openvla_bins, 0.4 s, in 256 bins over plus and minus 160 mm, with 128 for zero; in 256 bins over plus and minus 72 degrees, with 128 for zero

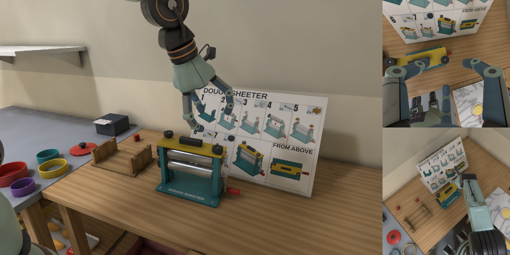R 43 -32 537, 37 75 55, 41 41 -82, 73, tips 0 -45 146, 38 22 147, -38 22 147. Base. Camera 448, -2 -92 -39

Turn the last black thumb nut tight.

128 126 127 129 129 127 133 128 128 128 128 128 128 128 128 128 128 128 128
